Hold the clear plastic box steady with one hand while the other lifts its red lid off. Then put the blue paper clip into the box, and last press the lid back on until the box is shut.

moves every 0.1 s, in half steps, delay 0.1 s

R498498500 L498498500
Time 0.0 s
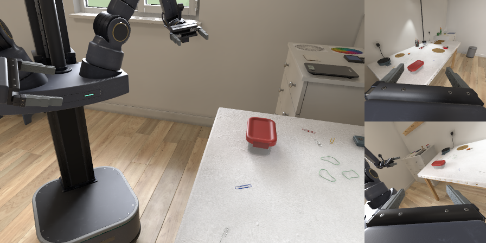C528 R425558404581529551542533415110e347481413 L513554525538517409408515465110e471474549

R498504500 L498504500
R498516502e500516500 L498516500e500518500
R498532502e498534502 L498532502e500534500
R498544502e500546500 L498544500e500546500
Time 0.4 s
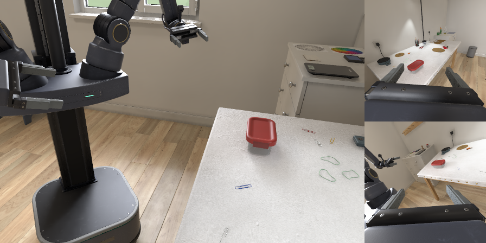C528 R425561404581529551542533415110e347483412 L513557525538518409408515465110e471476550

R498554500e503550493 L496552501e505550507
R498548500e501546496 L498548500e505546505
R496544501e500544498 L498544502e502546502
R496538503e500540502 L498538502e500542498
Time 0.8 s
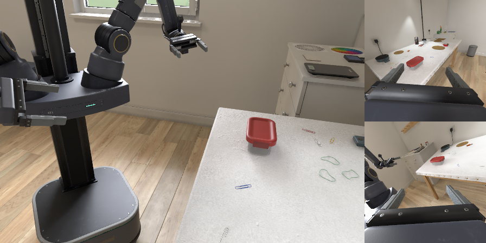C528 R425571403581529552542533416110e347493412 L513567525538517409408515465110e472486550

R498538502e500540502 L496538501e498540498
R498540500e500542500 L498540500e498542500
R498536500e498540502 L498536500e497540496
R498524500e497532507 L498522500e492530491
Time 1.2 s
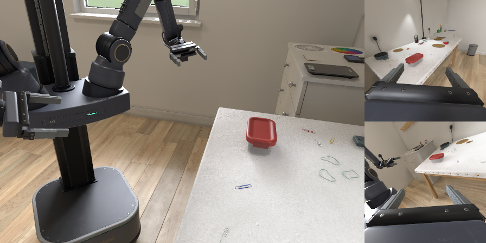C528 R425580403581529552542533416110e347501412 L513576525538517409408515465110e472495550

L498506500
hold
hold
hold
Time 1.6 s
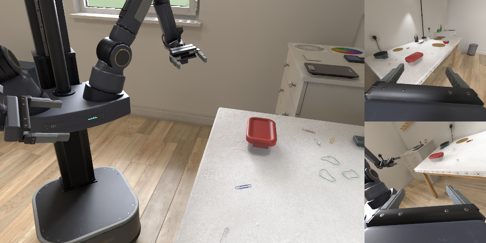C528 R425582403581529552542533416110e347505413 L513578525538517409408515465110e471498549

hold
R511504506498500500500 L506502491504502499500
R529512513496500499500 L518506476506506501500
R556520523494500499500 L536512456513510504500
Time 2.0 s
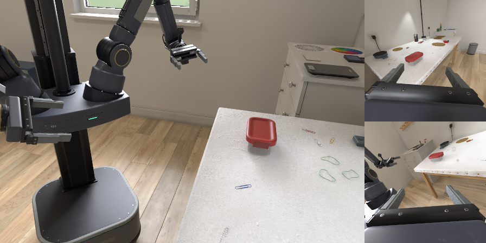C528 R427583404581530551542532415110e347505413 L514578524537519409407516466110e471498549

R577528529490498500500 L551516441520512506500
R593532534488498500500 L561518427524516505500
R597534538488500500500 L564520422526516505500
R597534538488500500500 L566520423526516505500
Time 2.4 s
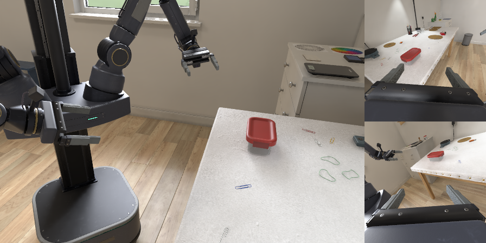C528 R444589410580533550543526414110e356508410 L525582510526533409404516478110e472497545

R597534536488500500500 L566520423526516505500
R597534536487500498500 L564520424524516505500
R599534537487500498500 L564518424526516505500
R597534538488500500500 L564518424526516505500
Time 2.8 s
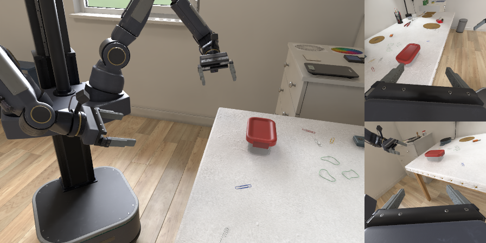C528 R465597418580537548544519412110e369514409 L540587494513549414401514493110e477500542

R597534538488498500500e580534514 L566518423526516505500
R597534534485500499500 L565520426526516505500
R597534534485500499500 L565520426526516505500
R599534535488500500500 L566518423526516505500
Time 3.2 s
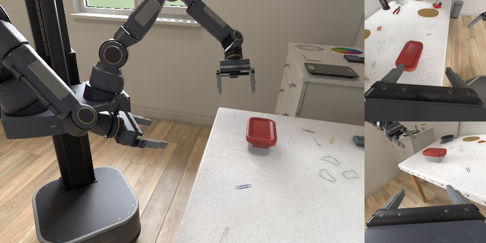C528 R486604426579542545545510411110e386522411 L554591478500565424401510508110e489507536

R599534535488500500500 L565518426524516505500
R593532534487500498500 L561516431524514505500
R584528532489500498500 L557514438521514504500
R566520523492500500500 L543510451517510503500
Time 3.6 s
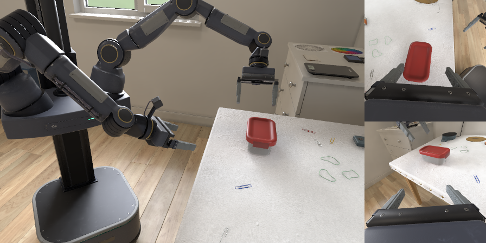C528 R507612434578545542546503411110e401531417 L568595462489577437402503521110e502520522

R541512512494500499500 L525506471510506500500
R518504507 L509498486
hold
L498498500500500500500
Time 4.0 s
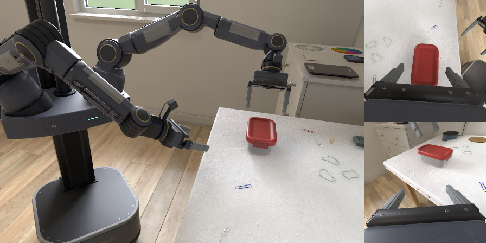C528 R515615436578547541546500411110e409537423 L573596456485581443403500525110e508531512

hold
hold
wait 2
R496496501 L496496503
L496494503
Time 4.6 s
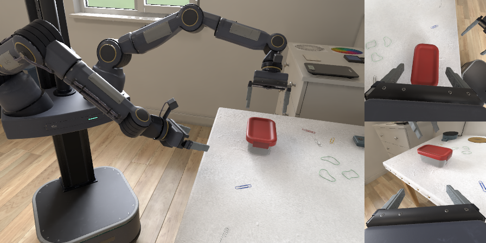C528 R515615436579547541546500411110e409537423 L573596456485581443403500526110e509532512

R496496501
hold
hold
L494508501
L494522499
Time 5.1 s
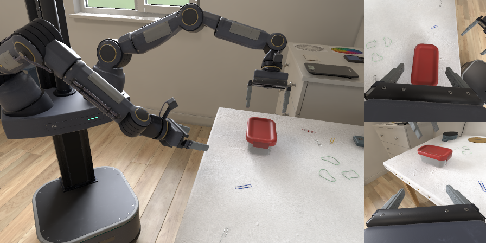C528 R515614436579547541546500411110e409537423 L573596456485581443403500525110e508531512

L491538494
L489550488
L488552480
L489550474
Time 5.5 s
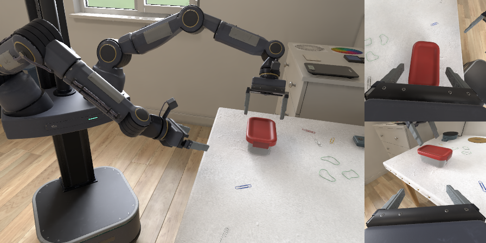C528 R515614436579547541546500411110e409537423 L572604455485581443403500526110e509533511

L489540476
L492530481
L493516487
L495508493
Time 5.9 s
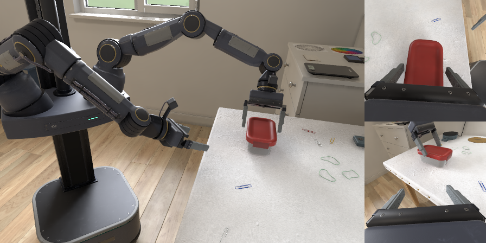C528 R515614436579547541546500411110e409537423 L571613450485581443403500525110e510537509

hold
hold
L498496500500500500460
L498496500500500500460
L498498500500500498460
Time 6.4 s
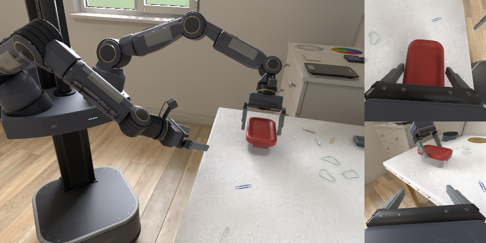C528 R515614436579547541546500411110e409537423 L570614449485581443403500525110e511538508

L496498501500500498460
L496498501500500500490
L498498500500500500490
L498498500500500500490
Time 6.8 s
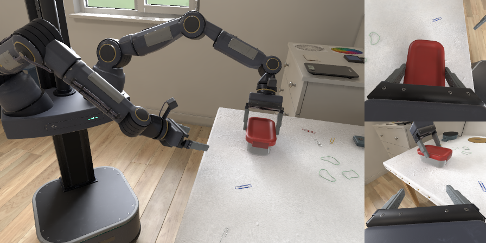C528 R515614436579547541546500411110e409537423 L570614449485581443403500525097e511537508

hold
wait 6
L496492501
L496486501500502500500
L488480502500508500500
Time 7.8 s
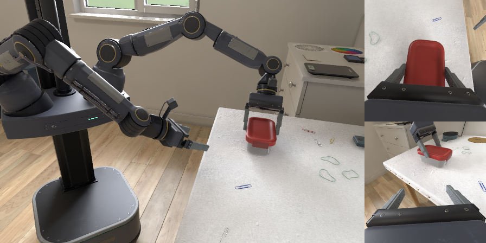C528 R515614436579547541546500411110e409537423 L570614449485581443403500525097e510537508

L480480502500516500500
L470484504500526500500
L462490506500534500500
L459496508500538500500
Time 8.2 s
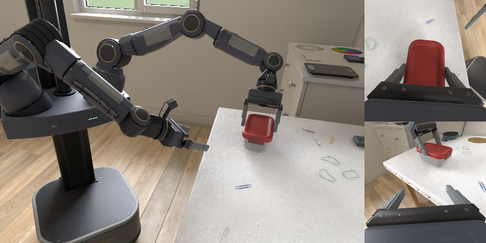C528 R515614436579547541546500411110e409537423 L567611449479581445407500536097e510536508

L459496508498538500500
L459498508498538500500
L457498509500538500500
L459498508500538500500
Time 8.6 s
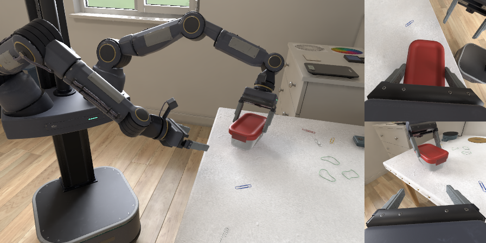C528 R515614436579547541546500411110e409537423 L559611451465581453420500561097e510538507

R498498502 L459496508500538500500
R507502507 L461498510500536500500
R519510514 L463498509500536500500
R538522525 L469502508500530500500e505512493
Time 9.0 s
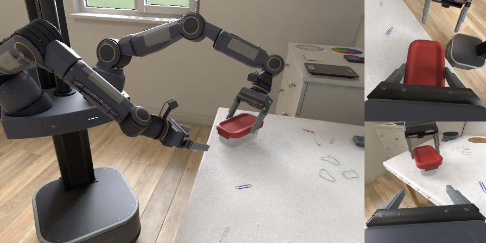C528 R516615437579547541546500411110e409537423 L551611452453581464440501580097e510538504

R554530534 L476506505500522500500
R561530539 L487510505
R558524533 L492512502500504500500
R549516529 L496510501
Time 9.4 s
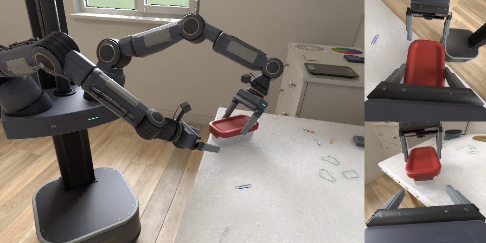C528 R526620443578547541546500411110e417547430 L546613454448581472454501589097e510539504

R541508522 L498506500
R535502520 L498502500
R528502517
R521500514
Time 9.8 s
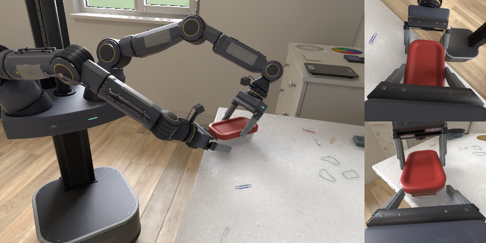C528 R536623448578547541546500411110e423556438 L546614454448581473454500589097e511540503

R514500507
R505498505
hold
hold
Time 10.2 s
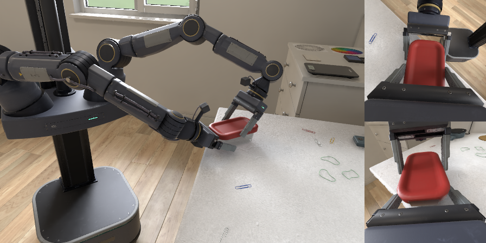C528 R540624450578547541546500411110e425561441 L546614453448581473454500589097e511540503

R496498501500500500460
R496498501500500500460
R496498501500500500460
R498498500500500500460
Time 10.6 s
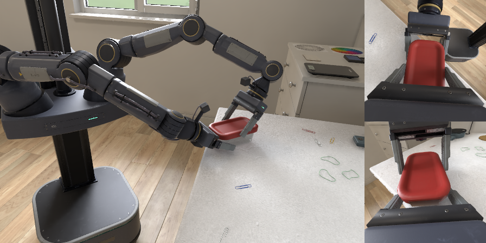C528 R540624450578547541546500411095e425560441 L546614453448581473454500589097e511540503

R498498500500500500460
R498498500500500500490
R496498501500500500490 L496500501500500500500
R496498501500500500490
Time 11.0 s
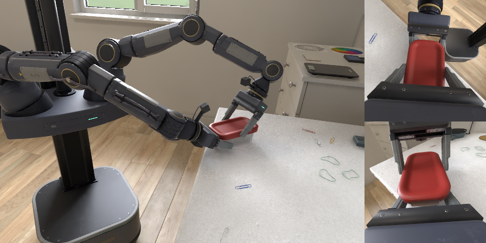C528 R540624450578547541546500411078e425561441 L546614453448581473454500589097e511540503

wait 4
L496496501
L496492501
L496482501
L496468501
R498498500 L496456501
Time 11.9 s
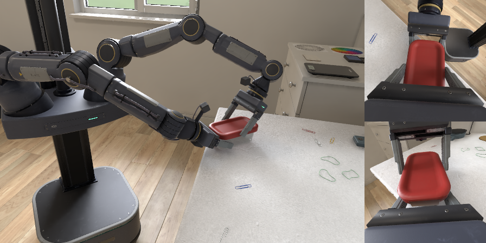C528 R540624450578547541546500411078e425560441 L546613453448581473454500589097e510539503

L496452501
L498460500
L498472502
L498486502
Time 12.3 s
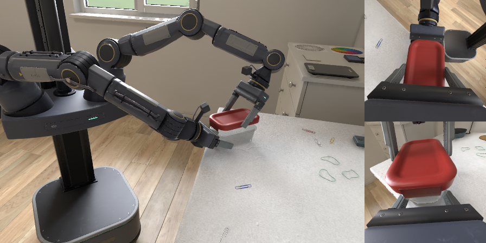C528 R540624450578547541546501411078e425561441 L546605453448581473454500589097e509535504

hold
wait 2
L496498501
R496498501498500498532 L496498503
L501498514500496500500
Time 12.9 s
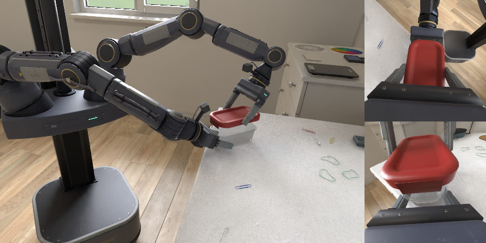C528 R540624450578547541546501411078e425561441 L546603454448581473454500589097e509535504

L504500532500492500500
R496498501500500500500 L510500559500484500500
L514500581500478498500
L519502596502472498500
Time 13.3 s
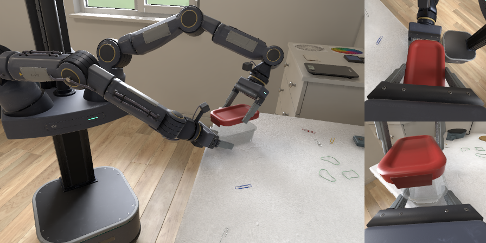C528 R540624450578547541546500411091e425560441 L547604460449581470449500586097e508532508

L521502602502472500500
R498498500 L521502602500472500500
R496498499 L521506602502472498500
R485496495 L515518587502476498500
